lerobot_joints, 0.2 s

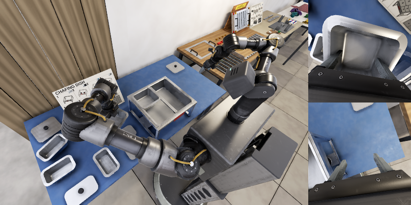R joints 144 66 -132 130 -78 4 -21, 436 -441 301, 30 -5 -95, -17 -99 0, 80. L joints 115 38 -124 101 -68 15 -6, 535 322 209, 0 1 -100, 40 -92 0, 99. Torso joints 744. Base. Camera 42 466 987, 44 -44 -78, -64 -76 7
{"right_j1.pos": 144.5, "right_j2.pos": 66.2, "right_j3.pos": -131.7, "right_j4.pos": 130.0, "right_j5.pos": -78.1, "right_j6.pos": 4.5, "right_j7.pos": -21.5, "right_grip.pos": 73, "left_j1.pos": 115.0, "left_j2.pos": 37.7, "left_j3.pos": -124.5, "left_j4.pos": 101.0, "left_j5.pos": -68.3, "left_j6.pos": 15.4, "left_j7.pos": -6.2, "left_grip.pos": 90, "t1.pos": 744.2, "forward.pos": 0.0, "left.pos": 0.0, "turn_left.pos": 0.0}

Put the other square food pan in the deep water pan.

{"right_j1.pos": 144.5, "right_j2.pos": 66.2, "right_j3.pos": -131.7, "right_j4.pos": 130.0, "right_j5.pos": -78.1, "right_j6.pos": 4.5, "right_j7.pos": -21.4, "right_grip.pos": 73, "left_j1.pos": 118.0, "left_j2.pos": 34.0, "left_j3.pos": -122.4, "left_j4.pos": 105.1, "left_j5.pos": -68.7, "left_j6.pos": 18.3, "left_j7.pos": -17.3, "left_grip.pos": 100, "t1.pos": 744.2, "forward.pos": -0.1, "left.pos": 0.0, "turn_left.pos": 0.0}
